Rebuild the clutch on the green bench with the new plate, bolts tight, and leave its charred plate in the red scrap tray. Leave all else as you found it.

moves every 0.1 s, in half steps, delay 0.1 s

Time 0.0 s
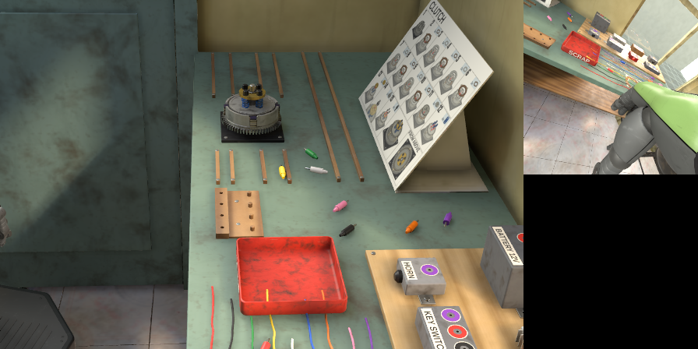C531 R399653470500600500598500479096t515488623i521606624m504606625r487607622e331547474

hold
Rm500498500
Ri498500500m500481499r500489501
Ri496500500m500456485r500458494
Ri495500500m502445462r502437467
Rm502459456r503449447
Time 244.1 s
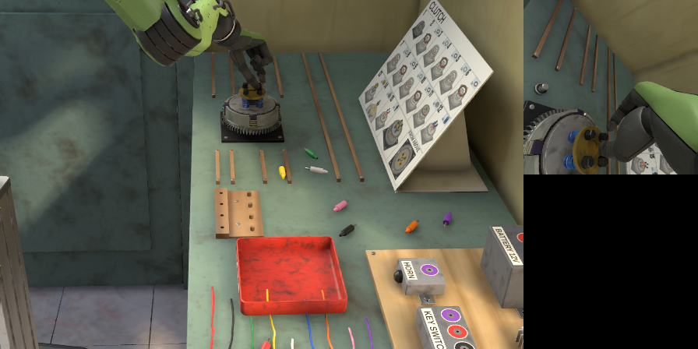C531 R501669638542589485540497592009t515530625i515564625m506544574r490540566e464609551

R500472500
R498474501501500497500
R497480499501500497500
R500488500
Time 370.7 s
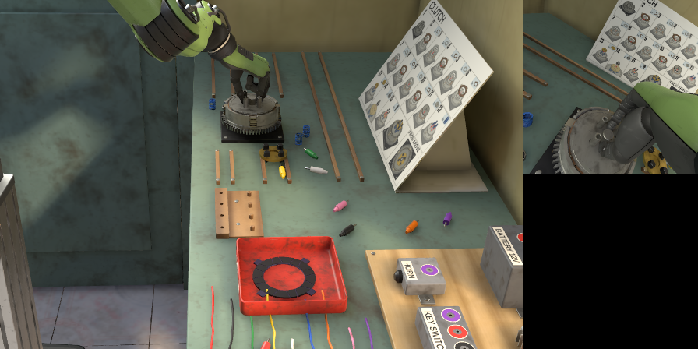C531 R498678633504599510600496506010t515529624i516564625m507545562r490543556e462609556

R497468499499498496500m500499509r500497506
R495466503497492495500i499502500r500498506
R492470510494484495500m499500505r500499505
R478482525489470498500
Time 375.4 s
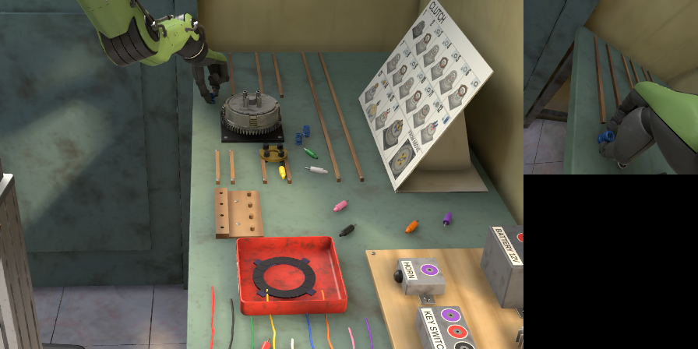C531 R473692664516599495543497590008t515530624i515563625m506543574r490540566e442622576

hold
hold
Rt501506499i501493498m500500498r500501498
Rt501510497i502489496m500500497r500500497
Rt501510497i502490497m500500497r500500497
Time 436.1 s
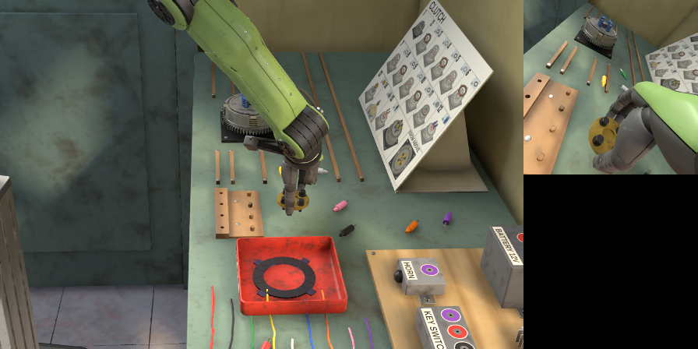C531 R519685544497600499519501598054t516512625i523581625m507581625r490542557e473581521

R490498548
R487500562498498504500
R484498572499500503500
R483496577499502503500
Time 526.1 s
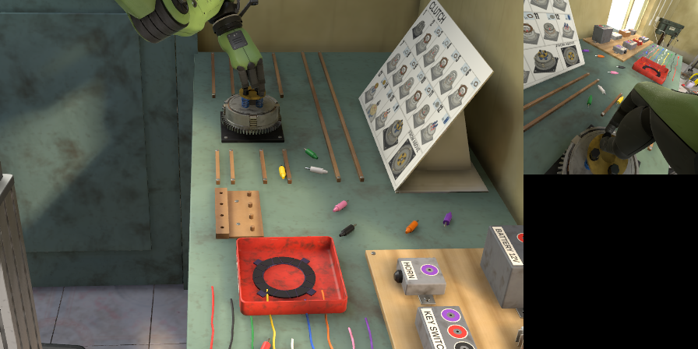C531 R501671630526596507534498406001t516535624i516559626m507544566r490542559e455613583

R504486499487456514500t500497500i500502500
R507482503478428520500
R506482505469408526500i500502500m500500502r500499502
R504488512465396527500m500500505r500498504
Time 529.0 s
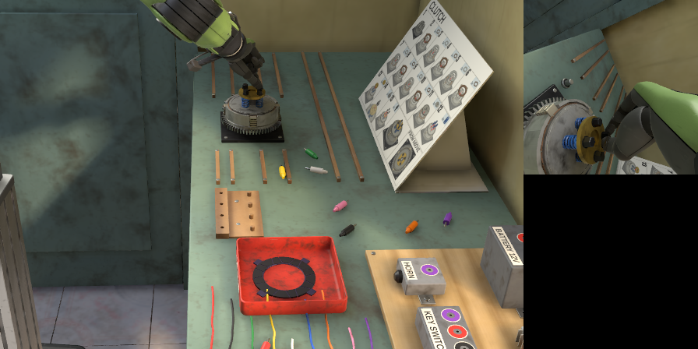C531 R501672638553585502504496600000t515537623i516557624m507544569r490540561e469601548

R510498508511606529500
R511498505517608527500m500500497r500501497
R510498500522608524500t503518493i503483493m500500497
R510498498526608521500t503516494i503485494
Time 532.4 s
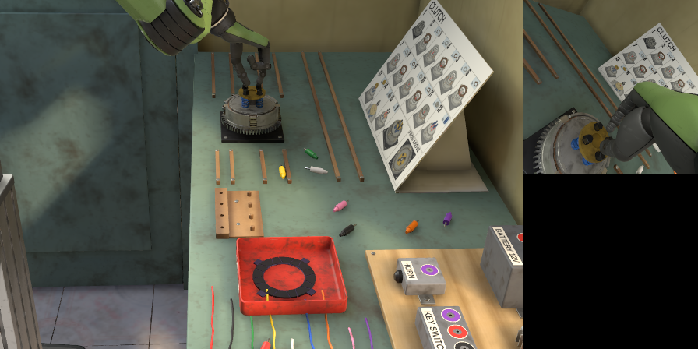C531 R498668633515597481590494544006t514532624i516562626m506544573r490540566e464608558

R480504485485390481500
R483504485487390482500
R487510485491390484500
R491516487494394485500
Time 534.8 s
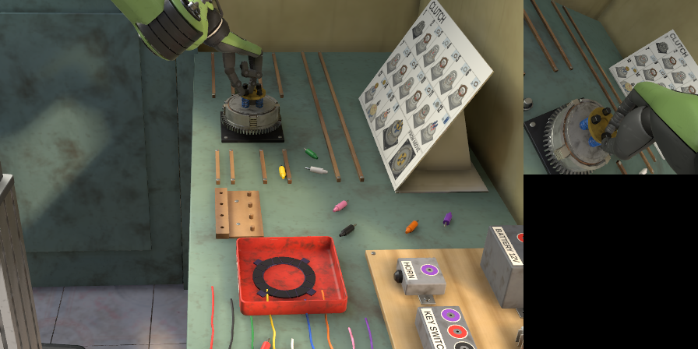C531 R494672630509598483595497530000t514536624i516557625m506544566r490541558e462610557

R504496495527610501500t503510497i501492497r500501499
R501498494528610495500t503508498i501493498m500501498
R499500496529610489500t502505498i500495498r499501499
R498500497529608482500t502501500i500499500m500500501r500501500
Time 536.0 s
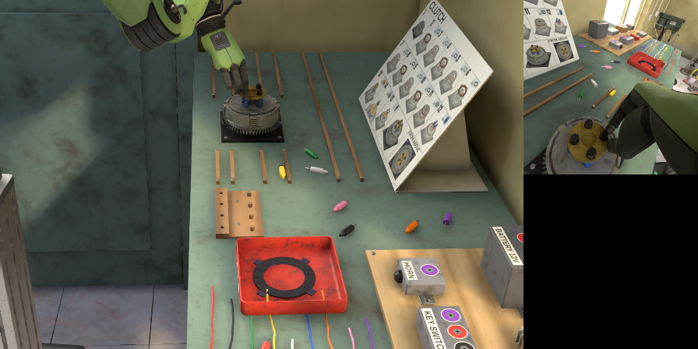C531 R493672629527596510533501406000t506538623i516559626m507544570r490540565e452616579

Rt517492502i500503499m500500502
R511500505502498499500t518490502m500500502
R513498505500494500500t519490502m500500502
R516492506493478507500t520491502m500500502
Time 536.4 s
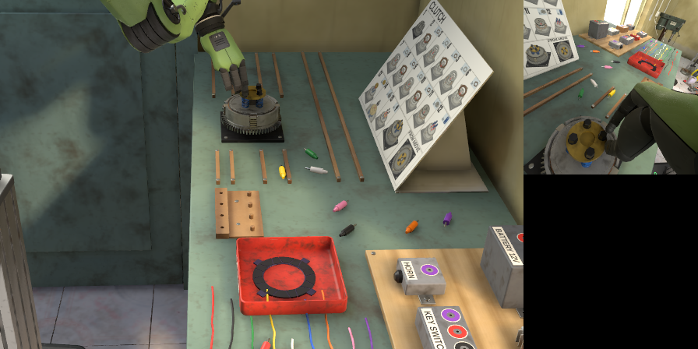C531 R492672629527596510534501406004t509533623i516561625m507544573r490540566e452616579

R517486507486458515500t521495501
R518480509479428519500t521496501
R511482509473406524500t502501500
R508486512473394521500
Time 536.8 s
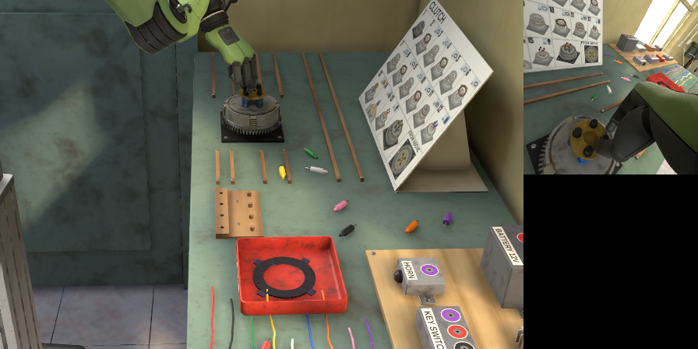C531 R494669629513599506566496425009t524529625i516561625m507544574r490540566e455615575

R503494515471390515500t493502500
R500500514474390508500t492503499
R498500518475392503500
R495500518476392497500t496501499
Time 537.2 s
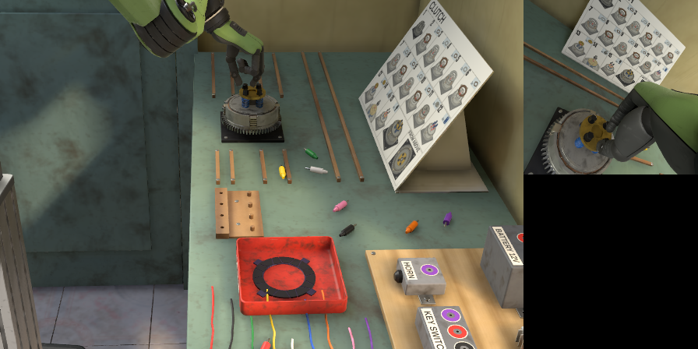C531 R495668632504600491600495494007t518531624i516561625m507544574r490540566e460612565

R494502519474392491500t498500500
R493502517474392487500
R490502517475392481500
R489502512480392475500
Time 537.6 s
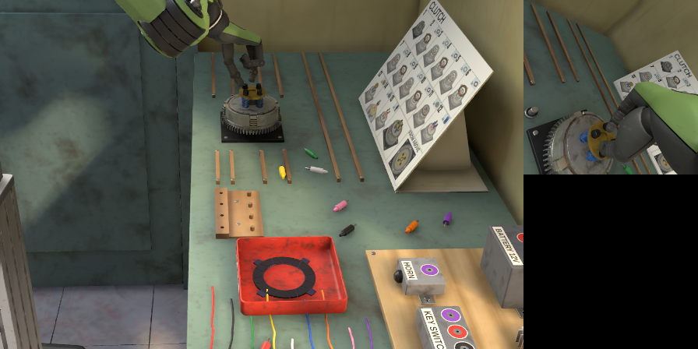C531 R494668635522596482575495566006t515531624i516561625m507544574r490540566e464607556

R490504507485392471500
R493508500489394471500
R494516495495396472500
R495520493499414474500
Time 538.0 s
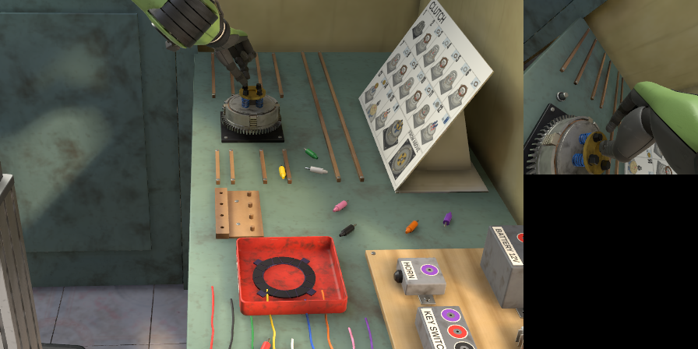C531 R494668637549587501507495600006t515531624i516561625m507544574r490540566e470599546

R495520493501436480500
R498512497501466487500
hold
hold
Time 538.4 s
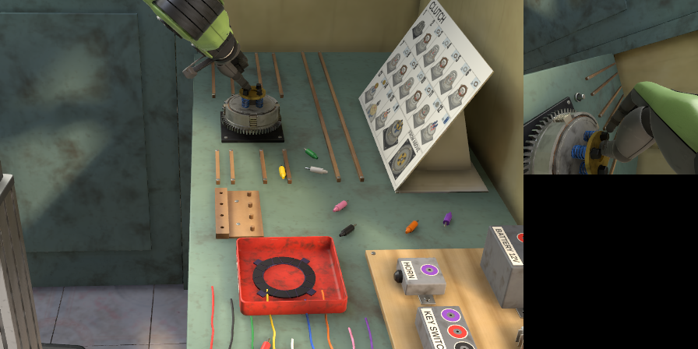C531 R493671637556580522468497595006t515531624i516561625m507544574r490540566e473594542

R500500500
Rt500504500i500497500
Rt500505499i500496499
R500500500501502502500t502516495i502485495m500500497r500500498
R498500501501510504500t503527489i504475489r500500497
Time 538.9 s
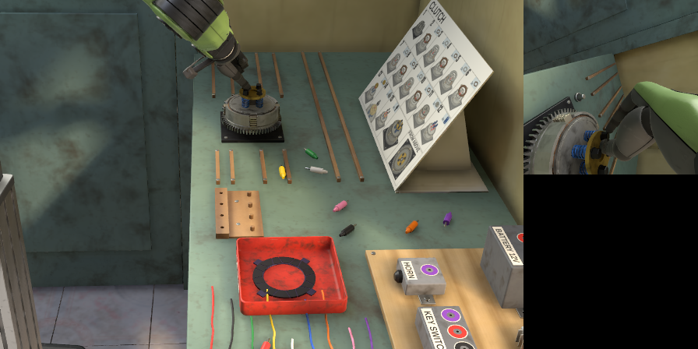C531 R493672637556580521468497595002t515534624i516559625m507544574r490540566e472595542

R499498503500522510500t503522491i504479491m500500497
R499498506499544516500m500500497r500500497
R500498507499566520500t503520492i502482492m500500497r500500497
R504496509501586526500t503518493i503484493m500500497
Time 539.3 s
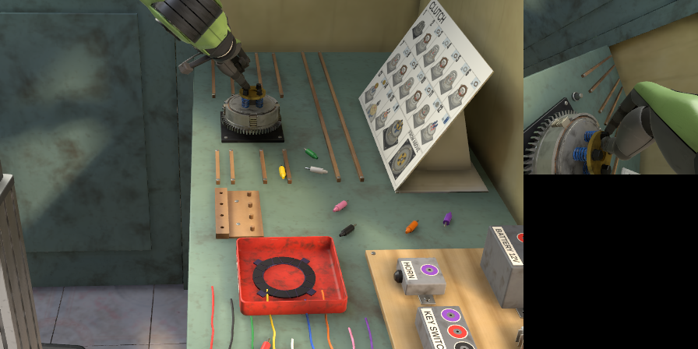C531 R493672637552585509490495599000t515537623i516556624m507544570r490540562e470599544

R506496508506600530500t503516494i502486494m500500497r500500497
R509496506512606531500t503513495i502488495m500500497
R509498503518606529500t503512496i502490496m500500497r500501497
R510498500524608527500t504511497i502491497m500500497
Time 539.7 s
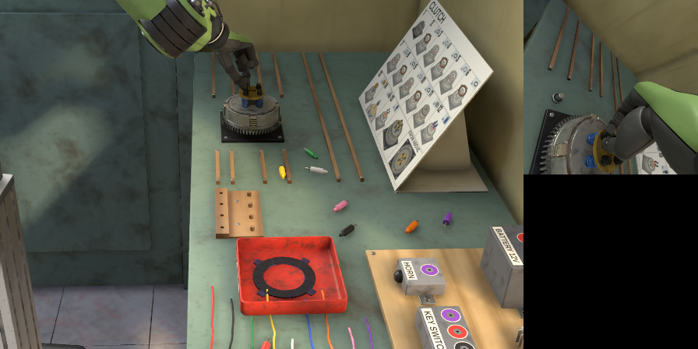C531 R494672637533593486550496587000t514536623i516557624m507544567r490541559e465606551

R508498497528608522500m500500497r500501498
R507498495529608517500t505512496i501490496m500501498r500501499
R507500495527608511500t505511496r500501499
R504500495522608507500t504510497i501491497r500501499
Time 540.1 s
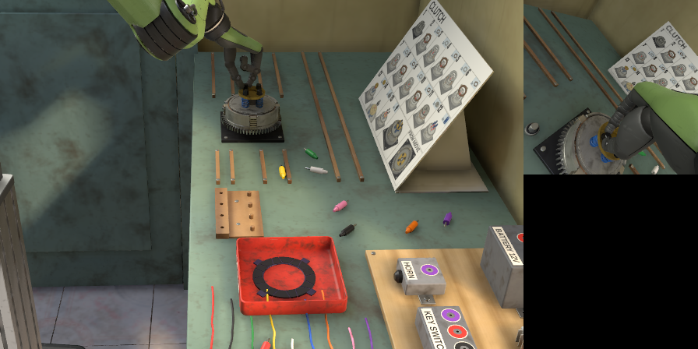C531 R494672637504600491598498518000t514537624i516557624m507545563r490542556e459612565

R502500496517610503500t503510497
R501500497512610499500t504513496i502489496
R499500498507608495500t503512496
R499500498505600489500t503512496i502488496
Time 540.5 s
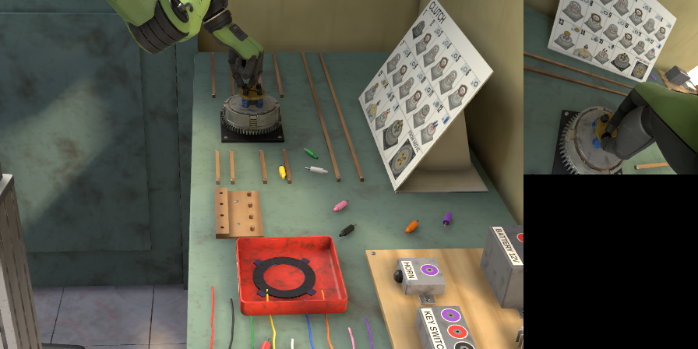C531 R494672637499600501588501452000t515537624i516557625m507545563r490543556e455614576

R497500499506590484500i502489496
R496500498509568482500t503511496
R496500498509548482500t503510497
R499500498506526488500i501489496
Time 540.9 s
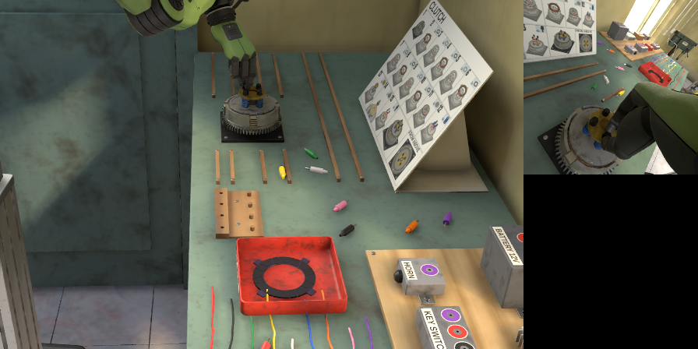C531 R493672637511599504543499410000t515537623i517558625m507545563r490543556e452613590

hold
hold
R500500500498498501500t502508498i501492498
R500498500498494504500t501503499i501497499
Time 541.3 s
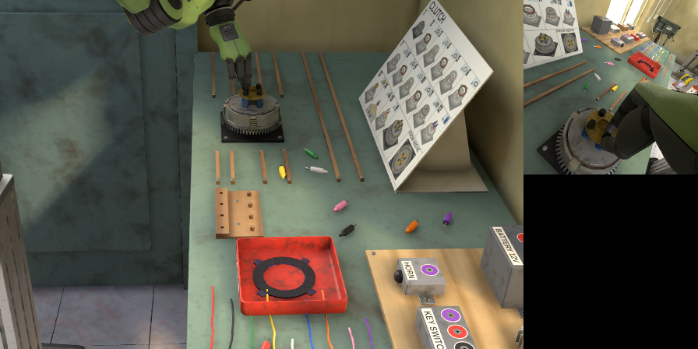C531 R493672637516599505533499406000t515537624i516558625m507545563r490543556e451612592

R503492501494478509500t500499500i500501500
R506486501490456517500t500498500i500502500
R509480499490426517500
R507482495490404514500t500498500m500500501r500500501
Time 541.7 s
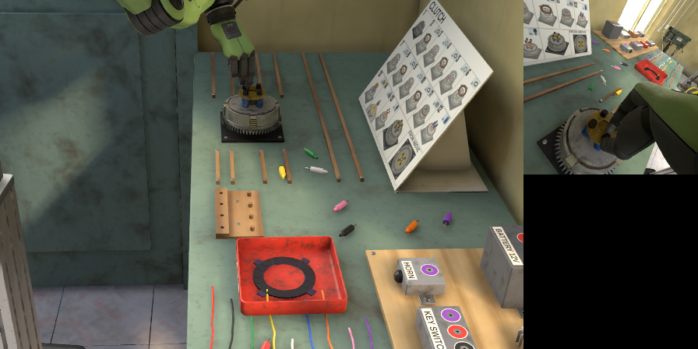C531 R494670637509600503547498412002t516535624i516559625m507545563r490543556e453612590

R507490493490392510500t500498500i500501500m500498504r500499505
R510496493485390506500t500498500i500501500m500499504r500497506
R513500494478392500500i500502500m499499507r500497507
R511502495472392498500i499501500r500499505
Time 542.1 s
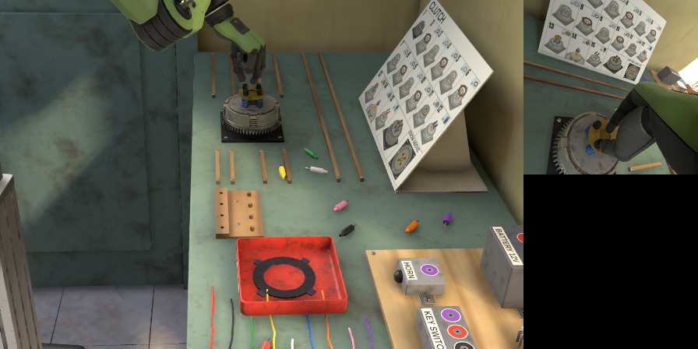C531 R495668636501600497594498466004t515533624i516560625m507543566r490541560e458613573

R510502493468392493500t500499500m500501504r500500504
R509502492466392487500m500500502
R508500487470392482500m500500502
R507502485475392478500m500500502
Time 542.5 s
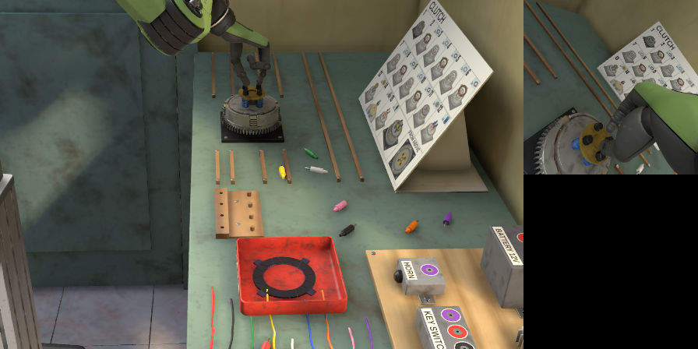C531 R498668634515597480590495542006t515532624i515562625m506544571r490540565e464608559

R505502487482392478500m500500502
R503504486485392479500
R501510487487392482500
R501516487490396482500
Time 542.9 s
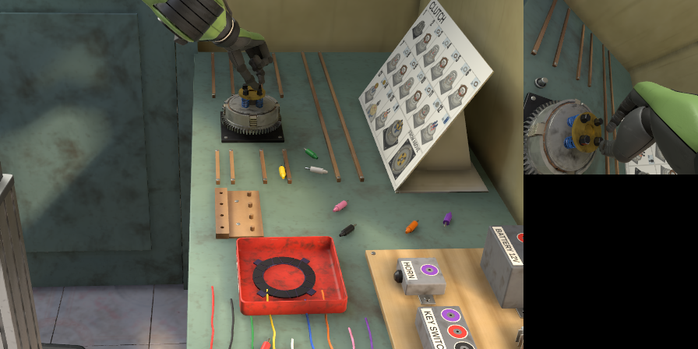C531 R501668631543589489534495594006t515532624i515562625m506543574r490540566e474595546

R500518490498414487500
R500518493503436491500
R499512496505464497500
hold
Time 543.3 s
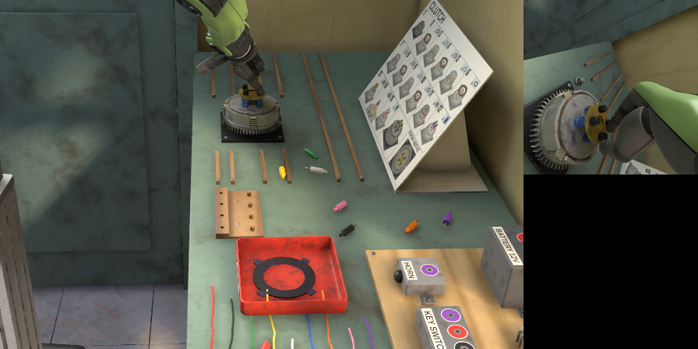C531 R501671630551584517472498596006t515532624i515562625m506543574r490540566e479585542

hold
hold
R500498500
R500498500500504500500t501509497i502491497m500500499r500500499
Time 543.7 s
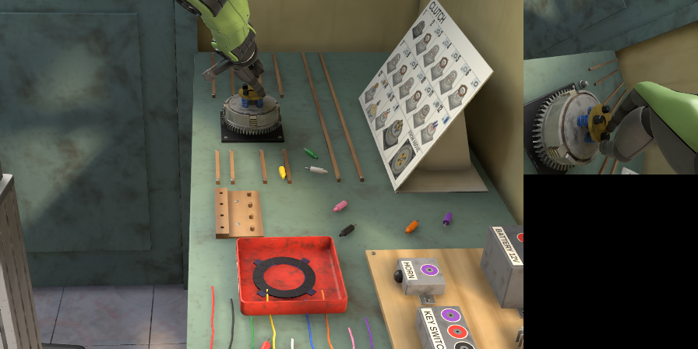C531 R501672630550584521466497594006t515532624i515562625m506543574r490540566e479585542

R499498503498512501500t500502500i500498500m500500501r500500501
R499500503498524504500t500507498i501493498m500500499r500501500
R499498506497544507500t502520492i503481492m500500497r500501498
R500498507500566510500t504533484i506469483r500500497
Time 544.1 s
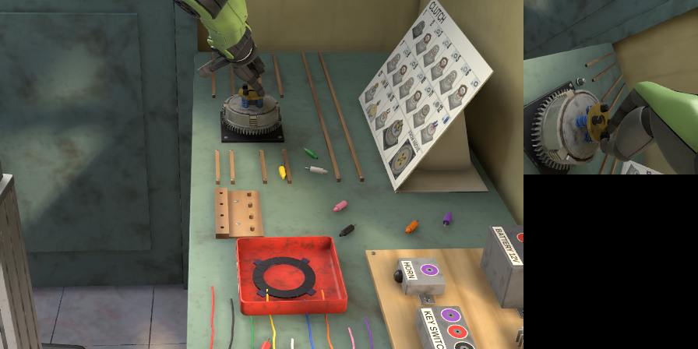C531 R502671630551585514478497597000t515535623i516558624m506543573r490540566e478586542

R501498509503586515500m500500497r500500497
R503498508508600519500i506472484m500500497r500500497
R506498508511606519500t505528487i505474486m500500497r500500497
R508506504511608519500t507519491i504480490m500500497r500500497
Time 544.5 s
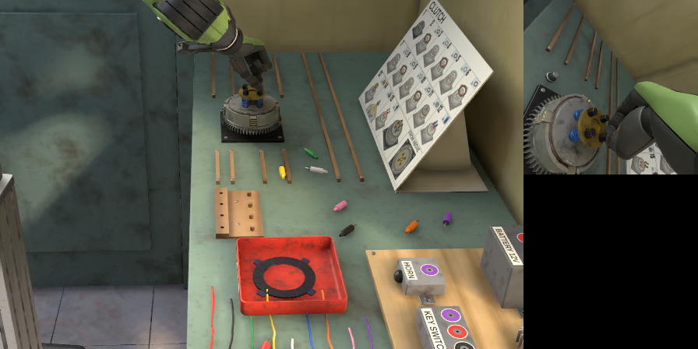C531 R501671631541591487540495592000t511543620i517552622m507543569r490541562e473596545

R509504499513608518500t507515494i503484493m500500497r500501497
R507504495516608516500t508512495i502488495m500500497
R505504494521608512500t508508498i502492497m500500497r500501497
R504506492526608506500t507504499i501495498
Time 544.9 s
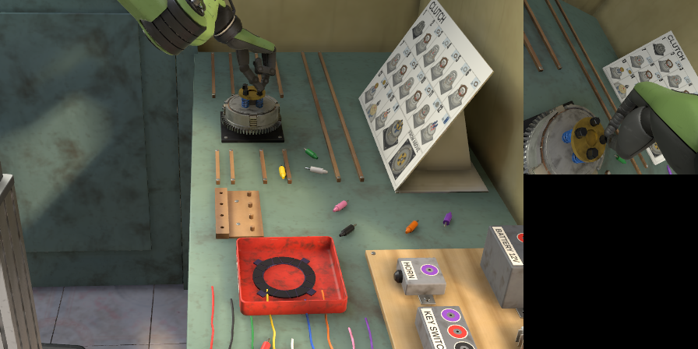C531 R502671631511597477596496528000t509544620i517551622m507544565r490542558e463609562

R502506489530608498500t507502500i500497499m500501498r500501498
R499508491531608493500t507499501i500499500
R498508490534608486500
R496510491534606479500
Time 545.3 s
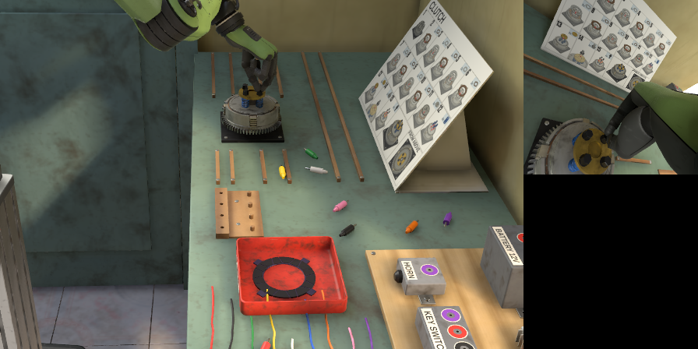C531 R502670630505600496588494452000t511543621i517554624m507545563r490543556e459612573

R494510492532598476500i500497499
R495510496527586476500t505500501i500496499
R496512498520566479500t504501500i500495498
R497512499513548486500
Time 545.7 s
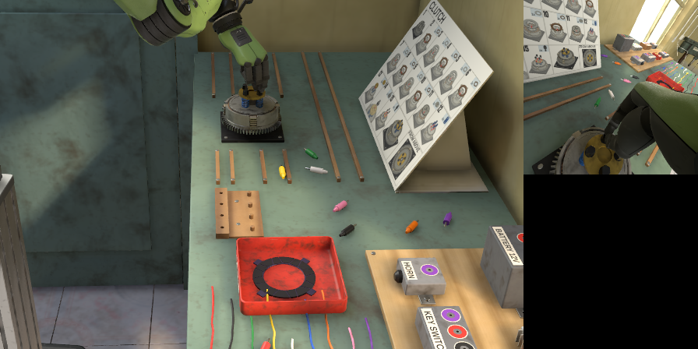C531 R501670630521598507548496412000t512543621i517554624m507545563r490543556e457612580

R500512500505526494500t504500500i500496498
hold
Rt504502500i501495498
R502510499t504505499i501492497
